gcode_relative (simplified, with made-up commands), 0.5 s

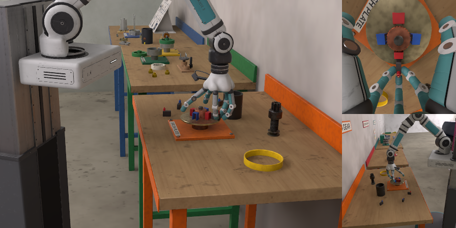R 513 227 77, 0 0 -100, 96 28 0, 89, tips 0 -119 127, 109 -35 131, 7 9 148, -16 22 147, -11 -5 148. Base. Camera 789 -1283 595, -27 91 -32, 96 29 1

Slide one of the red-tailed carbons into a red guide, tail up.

G91 G1 X-3.3 Y1.5 Z-2.1 A-0.5 B-0.6 C-0.8 S74.4
